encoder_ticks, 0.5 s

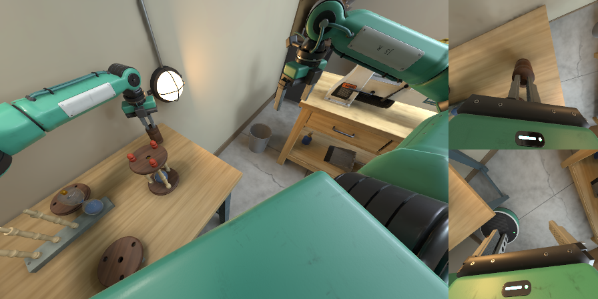R joints 149 83 -127 122 -73 104 -141, 409 -436 280, 0 0 -100, 0 -100 0, 110. L joints 92 12 -95 67 94 -87 49, 701 24 128, 0 0 -100, -10 -100 0, 15. Torso joints 600. Base. Camera 123 -37 565, 56 -29 -78, -46 -89 0
3744,2988,599,3434,1219,3237,444,110,3100,2189,972,2812,3112,1061,2606,15,600,0,0,2048

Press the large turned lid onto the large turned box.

3744,2988,599,3434,1219,3237,444,110,3088,2188,969,2809,3104,1070,2605,0,600,0,0,2048
